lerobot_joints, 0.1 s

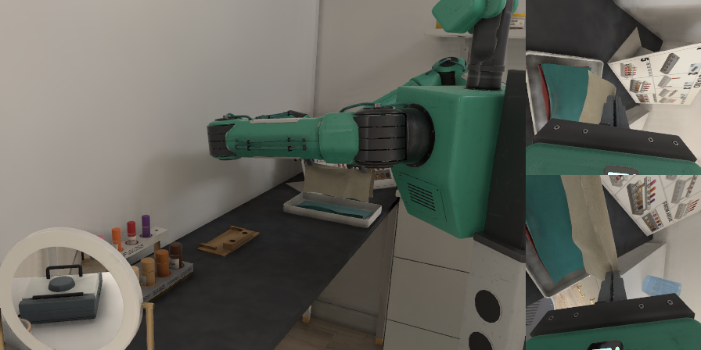R joints 106 7 -116 102 -102 100 -128, 570 -63 170, 38 -57 -73, 49 -55 68, 3. L joints 80 36 -85 93 76 -47 101, 715 62 169, 44 -52 -73, 49 -55 68, 2. Torso joints 602. Base. Camera -777 868 567, 89 -37 -26, -38 -92 3
{"right_j1.pos": 105.9, "right_j2.pos": 6.8, "right_j3.pos": -116.1, "right_j4.pos": 101.6, "right_j5.pos": -102.0, "right_j6.pos": 100.3, "right_j7.pos": -127.7, "right_grip.pos": 2, "left_j1.pos": 80.5, "left_j2.pos": 35.9, "left_j3.pos": -84.9, "left_j4.pos": 93.3, "left_j5.pos": 75.7, "left_j6.pos": -47.4, "left_j7.pos": 100.9, "left_grip.pos": 2, "t1.pos": 601.7, "forward.pos": 0.0, "left.pos": 0.0, "turn_left.pos": 0.0}

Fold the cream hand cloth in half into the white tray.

{"right_j1.pos": 105.1, "right_j2.pos": 6.0, "right_j3.pos": -117.6, "right_j4.pos": 100.2, "right_j5.pos": -103.2, "right_j6.pos": 100.6, "right_j7.pos": -127.2, "right_grip.pos": 4, "left_j1.pos": 78.8, "left_j2.pos": 35.2, "left_j3.pos": -84.5, "left_j4.pos": 91.7, "left_j5.pos": 75.0, "left_j6.pos": -44.4, "left_j7.pos": 99.2, "left_grip.pos": 4, "t1.pos": 601.8, "forward.pos": 0.0, "left.pos": 0.0, "turn_left.pos": 0.0}
